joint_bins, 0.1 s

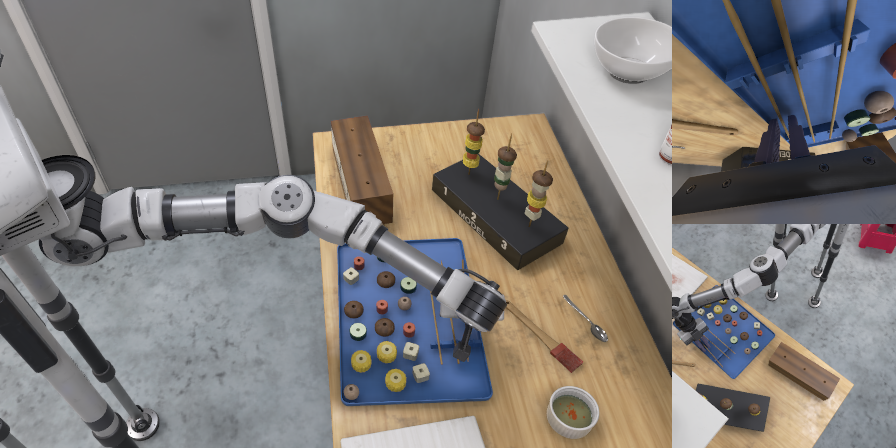R joints 21 91 112 46 104 93 60, 820 -366 26, 35 45 -82, -79 62 0, 13. Torso joints 496. Base. Camera 277 -837 1044, 33 58 -74, 84 -54 -5

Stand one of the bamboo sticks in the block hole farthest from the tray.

128 128 128 128 128 128 128 22 128 128 128 128
